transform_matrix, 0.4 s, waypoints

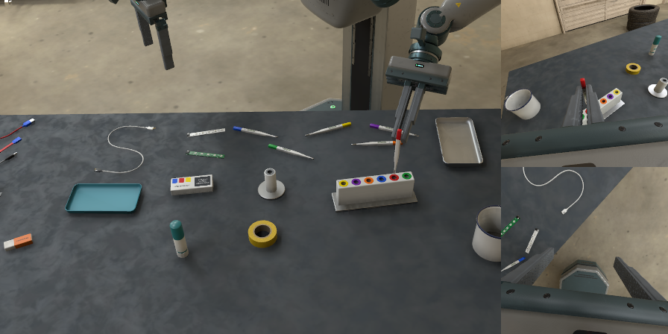R 684 91 163, 0 0 -100, 0 -100 0, 128. L 399 719 173, 71 49 -50, 58 -82 1, 8. Camera 1103 1466 1046, -31 -66 -68, -86 49 -9
right matrix: 1.000 -0.001 -0.002 0.684 -0.001 -1.000 -0.002 0.091 -0.002 0.002 -1.000 0.163; gripper: 0.128
left matrix: 0.404 0.576 0.710 0.399 0.296 -0.817 0.494 0.719 0.865 0.011 -0.501 0.173; gripper: 0.008

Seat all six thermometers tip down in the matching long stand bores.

right matrix: 1.000 -0.001 -0.001 0.684 -0.001 -1.000 -0.001 0.091 -0.001 0.001 -1.000 0.164
left matrix: 0.404 0.577 0.710 0.399 0.297 -0.817 0.495 0.719 0.865 0.011 -0.501 0.148; gripper: 0.000
